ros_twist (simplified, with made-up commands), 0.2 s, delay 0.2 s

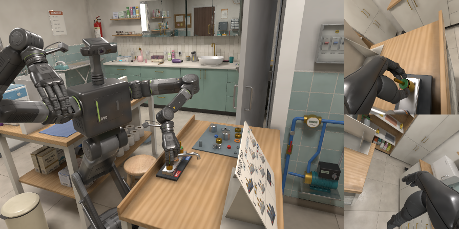R 369 -343 464, 0 0 -100, 100 0 0, 96, tips 15 -12 123, 21 106 124, 4 106 125, -13 107 122, -28 104 102. L 424 70 77, 4 -2 -100, -83 55 -4, 23, tips 15 -26 125, 24 -63 126, 6 -65 125, -10 -43 56, -22 -42 51. Base. Camera 1116 -592 703, -65 66 -37, 72 69 -4

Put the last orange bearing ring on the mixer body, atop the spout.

right_twist: {linear: {x: 0.000, y: 0.000, z: 0.000}, angular: {x: 0.00, y: 0.00, z: 0.00}}
right_gripper: {position: 0.096}
right_thumb: {thumb_x: 0.000, thumb_y: 0.000, thumb_z: 0.000}
right_index: {index_x: 0.000, index_y: 0.000, index_z: 0.000}
right_middle: {middle_x: 0.000, middle_y: 0.000, middle_z: 0.000}
right_ring: {ring_x: 0.000, ring_y: 0.000, ring_z: 0.000}
right_little: {little_x: 0.000, little_y: 0.000, little_z: 0.000}
left_twist: {linear: {x: 0.001, y: -0.002, z: 0.080}, angular: {x: 0.00, y: 0.00, z: 0.00}}
left_gripper: {position: 0.039}
left_thumb: {thumb_x: 0.000, thumb_y: 0.011, thumb_z: -0.001}
left_index: {index_x: 0.000, index_y: -0.019, index_z: 0.000}
left_middle: {middle_x: 0.000, middle_y: -0.014, middle_z: -0.001}
left_ring: {ring_x: 0.000, ring_y: 0.008, ring_z: 0.022}
left_little: {little_x: -0.001, little_y: 0.006, little_z: 0.014}
cmd_vel: {linear: {x: 0.000, y: 0.000}, angular: {z: 0.00}}
